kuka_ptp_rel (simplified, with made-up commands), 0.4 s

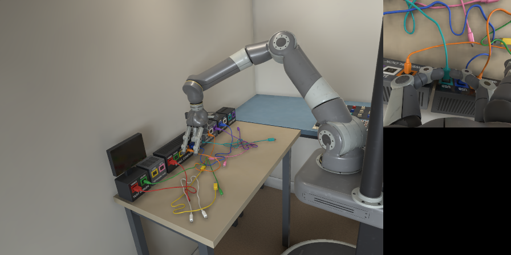R joints 31 42 52 90 -57 78 -96, 647 46 53, 0 0 -100, -23 97 0, 10, tips 0 -19 157, 30 125 156, 0 15 160, -30 126 155. Torso joints 606. Base. Camera -143 940 653, 63 -67 -40, -76 -64 -13

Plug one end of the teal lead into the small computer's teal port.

PTP_REL {A1 -0.30, A2 0.14, A3 -0.12, A4 -0.45, A5 -0.08, A6 0.29, A7 -0.13}
GRIP(0.0)
